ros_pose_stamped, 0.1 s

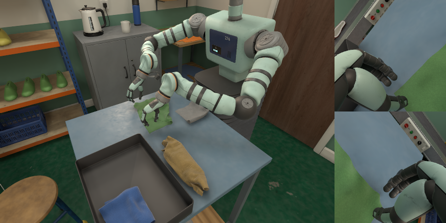R 571 -107 42, 0 0 -100, 100 7 0, 28, tips 13 19 104, 18 60 105, 3 60 105. L 591 94 43, 0 -1 -100, -100 7 0, 28, tips 13 -19 104, 18 -60 106, 3 -60 105. Base. Camera 858 672 576, -41 -68 -60, -85 52 -1
right_pose: {position: {x: 0.5712, y: -0.1072, z: 0.0419}, orientation: {x: 0.681, y: 0.732, z: -0.001, w: 0.001}}
right_gripper: {position: 0.0280}
right_thumb: {thumb_x: 0.0125, thumb_y: 0.0191, thumb_z: 0.1043}
right_index: {index_x: 0.0175, index_y: 0.0596, index_z: 0.1052}
right_middle: {middle_x: 0.0030, middle_y: 0.0597, middle_z: 0.1055}
left_pose: {position: {x: 0.5907, y: 0.0938, z: 0.0431}, orientation: {x: 0.681, y: -0.733, z: 0.003, w: 0.001}}
left_gripper: {position: 0.0281}
left_thumb: {thumb_x: 0.0127, thumb_y: -0.0191, thumb_z: 0.1045}
left_index: {index_x: 0.0178, index_y: -0.0598, index_z: 0.1056}
left_middle: {middle_x: 0.0033, middle_y: -0.0598, middle_z: 0.1051}
base: {forward: 0.0000, left: 0.0000, turn_left: 0.000}

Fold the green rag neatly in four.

right_pose: {position: {x: 0.5713, y: -0.1064, z: 0.0352}, orientation: {x: 0.681, y: 0.732, z: 0.000, w: 0.001}}
right_gripper: {position: 0.0283}
right_thumb: {thumb_x: 0.0125, thumb_y: 0.0192, thumb_z: 0.1043}
right_index: {index_x: 0.0175, index_y: 0.0598, index_z: 0.1052}
left_pose: {position: {x: 0.5888, y: 0.0947, z: 0.0354}, orientation: {x: 0.681, y: -0.733, z: 0.003, w: 0.001}}
left_thumb: {thumb_x: 0.0126, thumb_y: -0.0192, thumb_z: 0.1045}
left_index: {index_x: 0.0178, index_y: -0.0602, index_z: 0.1052}
left_middle: {middle_x: 0.0034, middle_y: -0.0605, middle_z: 0.1053}
base: {forward: -0.0001, left: 0.0000, turn_left: 0.000}
